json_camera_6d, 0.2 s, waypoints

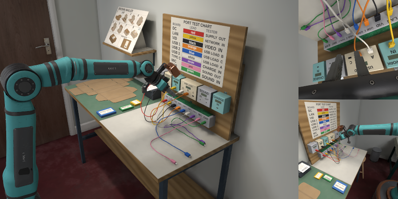R 123 -33 1345, 68 52 52, -33 -42 85, 28. Base. Camera 781, -1 -90 -44
{"arm": {"position": [0.123, -0.033, 1.345], "rotation": [-0.654, 0.747, 0.119, -0.326, -0.421, 0.847], "gripper": 0.028}, "base": [0.000, 0.000, 0.000]}

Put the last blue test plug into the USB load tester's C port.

{"arm": {"position": [0.112, -0.002, 1.306], "rotation": [-0.682, 0.684, 0.258, -0.096, -0.434, 0.896], "gripper": 0.028}, "base": [0.000, 0.000, 0.000]}
